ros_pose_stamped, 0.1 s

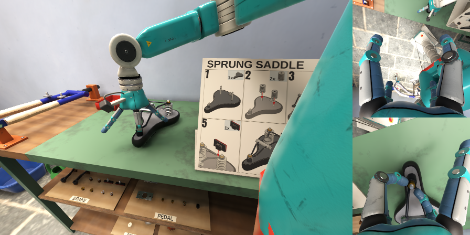R 439 -228 66, -1 1 -100, 89 -45 -1, 20, tips 0 -17 111, 96 0 109, 0 16 111, -92 0 112. L 420 -9 525, 0 0 -100, 0 -100 0, 126, tips 0 73 123, 73 0 123, 0 -73 123, -73 0 123. Base. Head -49 29. Camera 137 -68 277, 58 -66 -48, -75 -66 0
right_pose: {position: {x: 0.4390, y: -0.2282, z: 0.0660}, orientation: {x: -0.851, y: -0.525, z: -0.001, w: 0.007}}
right_gripper: {position: 0.0196}
right_thumb: {thumb_x: 0.0000, thumb_y: -0.0168, thumb_z: 0.1112}
right_index: {index_x: 0.0962, index_y: 0.0000, index_z: 0.1086}
right_middle: {middle_x: 0.0000, middle_y: 0.0163, middle_z: 0.1112}
right_ring: {ring_x: -0.0922, ring_y: 0.0000, ring_z: 0.1121}
left_pose: {position: {x: 0.4199, y: -0.0088, z: 0.5250}, orientation: {x: 1.000, y: 0.000, z: -0.001, w: 0.000}}
left_gripper: {position: 0.1261}
left_thumb: {thumb_x: 0.0000, thumb_y: 0.0727, thumb_z: 0.1231}
left_index: {index_x: 0.0728, index_y: 0.0000, index_z: 0.1231}
left_middle: {middle_x: 0.0000, middle_y: -0.0728, middle_z: 0.1231}
left_ring: {ring_x: -0.0728, ring_y: 0.0000, ring_z: 0.1231}
base: {forward: 0.0000, left: 0.0000, turn_left: 0.000}
head: {pan: -0.849, tilt: 0.498}

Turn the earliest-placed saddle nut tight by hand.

right_pose: {position: {x: 0.4392, y: -0.2275, z: 0.0626}, orientation: {x: -0.851, y: -0.524, z: 0.000, w: 0.007}}
right_gripper: {position: 0.0197}
right_thumb: {thumb_x: 0.0000, thumb_y: -0.0165, thumb_z: 0.1112}
right_index: {index_x: 0.0953, index_y: 0.0000, index_z: 0.1090}
right_middle: {middle_x: 0.0000, middle_y: 0.0160, middle_z: 0.1112}
right_ring: {ring_x: -0.0950, ring_y: 0.0000, ring_z: 0.1094}
left_pose: {position: {x: 0.4196, y: -0.0089, z: 0.5251}, orientation: {x: 1.000, y: 0.000, z: 0.000, w: 0.000}}
base: {forward: 0.0001, left: 0.0000, turn_left: 0.000}
